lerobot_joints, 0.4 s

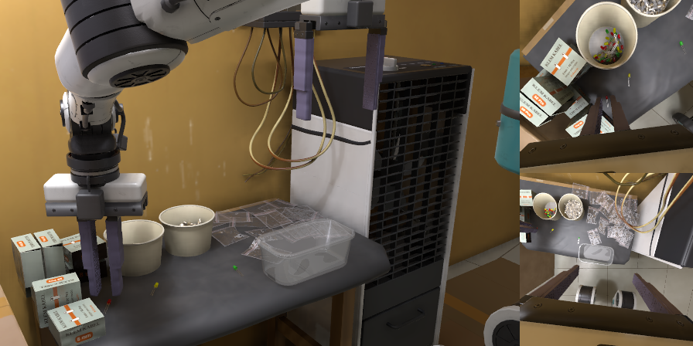R joints 89 5 -88 84 -91 92 -101, 438 41 272, 0 0 -100, 0 -100 0, 128. L joints 62 46 -86 59 -99 66 -19, 522 403 32, -1 0 -100, -55 -84 0, 20. Torso joints 98. Camera -177 616 441, 78 -54 -32, -57 -82 1
{"right_j1.pos": 89.4, "right_j2.pos": 5.2, "right_j3.pos": -87.8, "right_j4.pos": 84.0, "right_j5.pos": -90.8, "right_j6.pos": 92.1, "right_j7.pos": -101.2, "right_grip.pos": 100, "left_j1.pos": 61.8, "left_j2.pos": 45.9, "left_j3.pos": -85.7, "left_j4.pos": 58.7, "left_j5.pos": -98.6, "left_j6.pos": 66.5, "left_j7.pos": -19.3, "left_grip.pos": 15, "t1.pos": 97.7}

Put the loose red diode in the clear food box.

{"right_j1.pos": 89.4, "right_j2.pos": 5.2, "right_j3.pos": -87.8, "right_j4.pos": 84.0, "right_j5.pos": -90.8, "right_j6.pos": 92.1, "right_j7.pos": -101.2, "right_grip.pos": 100, "left_j1.pos": 61.6, "left_j2.pos": 45.5, "left_j3.pos": -85.8, "left_j4.pos": 58.2, "left_j5.pos": -98.8, "left_j6.pos": 66.2, "left_j7.pos": -19.3, "left_grip.pos": 15, "t1.pos": 97.7}
